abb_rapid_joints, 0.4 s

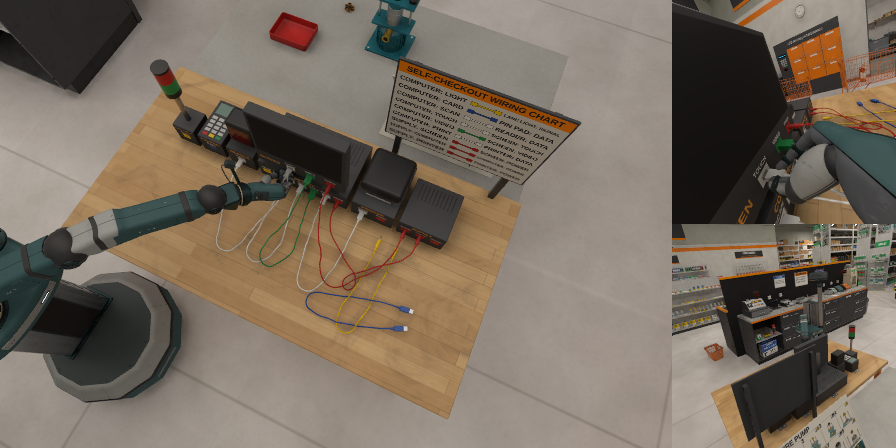R joints -49 72 29 13 72, 627 703 991, -1 87 -50, 100 -1 -3, 3, tips 15 35 124, 16 60 126, 7 45 63. Torso joints 570. Base. Camera 997 258 2088, -15 31 -94, 91 42 0
MoveAbsJ [-48.8,72.3,29.4,13.3,72.3], vmax, fine, tool0;
g_MoveTo 2.5;
Set_thumb [15.5,35.1,123.8];
Set_index [15.5,60.2,125.8];
Set_middle [6.9,45.1,62.6];
Set_torso [569.6];
Set_base [0.0,0.0,0.0];

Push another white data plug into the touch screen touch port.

MoveAbsJ [-49.2,71.9,31.5,9.6,72.3], vmax, fine, tool0;
g_MoveTo 0.0;
Set_thumb [18.4,50.2,118.8];
Set_index [18.8,42.8,119.6];
Set_middle [6.7,45.1,63.4];
